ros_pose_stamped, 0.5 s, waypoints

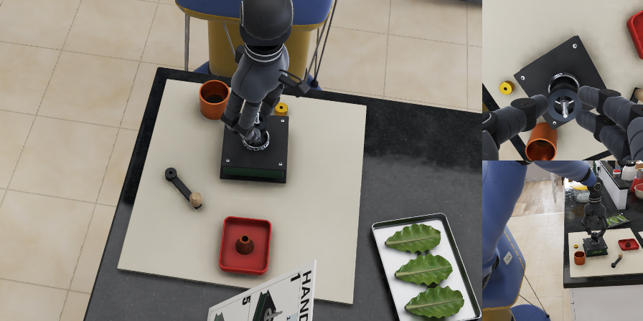R 617 74 131, 0 -1 -100, 87 -50 1, 32, tips 0 -28 177, 15 26 178, -15 27 178. Camera 1299 131 1122, -51 -6 -86, -15 99 2
pose: {position: {x: 0.6165, y: 0.0735, z: 0.1313}, orientation: {x: 0.866, y: 0.501, z: -0.004, w: 0.005}}
gripper: {position: 0.0320}
thumb: {thumb_x: 0.0000, thumb_y: -0.0278, thumb_z: 0.1765}
index: {index_x: 0.0152, index_y: 0.0263, index_z: 0.1778}
middle: {middle_x: -0.0152, middle_y: 0.0271, middle_z: 0.1777}

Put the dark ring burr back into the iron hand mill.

pose: {position: {x: 0.6174, y: 0.0736, z: 0.0940}, orientation: {x: 0.865, y: 0.501, z: -0.002, w: 0.005}}
gripper: {position: 0.0175}
thumb: {thumb_x: 0.0000, thumb_y: -0.0204, thumb_z: 0.1743}
index: {index_x: 0.0152, index_y: 0.0213, index_z: 0.1765}
middle: {middle_x: -0.0152, middle_y: 0.0213, middle_z: 0.1763}
